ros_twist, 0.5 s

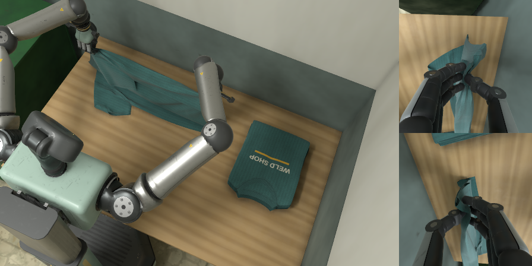R 629 -296 232, 13 -2 -99, -99 7 -13, 2, tips 0 -7 143, 23 3 144, 0 12 147, -23 5 145. L 663 280 232, 12 -1 -99, 99 -7 13, 1, tips 0 6 142, 23 -8 145, 0 -13 147, -23 -8 144. Base. Camera -246 -539 1671, 45 14 -88, 41 -91 6

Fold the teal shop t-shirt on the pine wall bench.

right_twist: {linear: {x: 0.021, y: -0.002, z: 0.021}, angular: {x: 0.00, y: -0.02, z: 0.00}}
right_gripper: {position: 0.000}
right_thumb: {thumb_x: 0.000, thumb_y: 0.000, thumb_z: 0.000}
right_index: {index_x: 0.000, index_y: 0.000, index_z: 0.000}
right_middle: {middle_x: 0.000, middle_y: 0.000, middle_z: 0.000}
right_ring: {ring_x: 0.000, ring_y: 0.000, ring_z: 0.000}
left_twist: {linear: {x: 0.020, y: -0.001, z: 0.021}, angular: {x: -0.01, y: -0.02, z: 0.00}}
left_gripper: {position: 0.000}
left_thumb: {thumb_x: 0.000, thumb_y: 0.000, thumb_z: 0.000}
left_index: {index_x: 0.000, index_y: 0.000, index_z: 0.000}
left_middle: {middle_x: 0.000, middle_y: 0.000, middle_z: 0.000}
left_ring: {ring_x: 0.000, ring_y: 0.000, ring_z: 0.000}
cmd_vel: {linear: {x: 0.000, y: 0.000}, angular: {z: 0.000}}
